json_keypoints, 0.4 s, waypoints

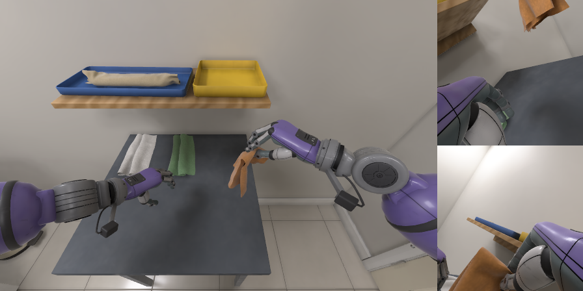R 445 -79 269, 32 64 -70, 48 53 70, 0, tips 14 38 126, 17 52 126, 4 50 126, -13 47 122. L 433 171 88, 19 -17 -97, -74 62 -26, 51, tips 15 -14 124, 21 -79 125, 4 -79 125, -12 -80 122. Base. Head 0 45. Camera 167 0 560, 71 0 -70, 0 -100 0
{"right": {"points": [405.6, -156.2, 352.3, 439.8, -84.7, 261.6, 449.3, -74.2, 275.7], "thumb": [14.0, 38.2, 125.8], "index": [16.8, 51.9, 125.8], "middle": [4.2, 50.1, 126.0], "ring": [-12.9, 47.2, 121.9]}, "left": {"points": [409.4, 191.4, 204.1, 406.7, 193.4, 79.0, 458.9, 149.5, 97.2], "thumb": [14.9, -13.6, 124.0], "index": [20.8, -79.0, 125.1], "middle": [4.2, -79.5, 125.3], "ring": [-12.4, -79.8, 122.0]}, "base": [0.0, 0.0, 0.000], "head": [-0.001, 0.780]}

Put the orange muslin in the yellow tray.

{"right": {"points": [415.9, -128.9, 402.0, 447.5, -72.9, 300.2, 461.1, -63.6, 311.5], "thumb": [18.0, 67.3, 114.3], "index": [19.7, 34.0, 119.0], "middle": [4.7, 42.4, 122.0], "ring": [-12.9, 47.9, 121.1]}, "left": {"points": [409.3, 191.6, 204.1, 406.5, 193.6, 79.0, 458.9, 149.6, 97.1], "thumb": [15.0, -13.8, 124.0], "index": [20.9, -79.1, 125.1], "middle": [4.1, -79.0, 125.3], "ring": [-12.5, -79.6, 121.9]}, "base": [-0.2, 0.1, 0.000]}
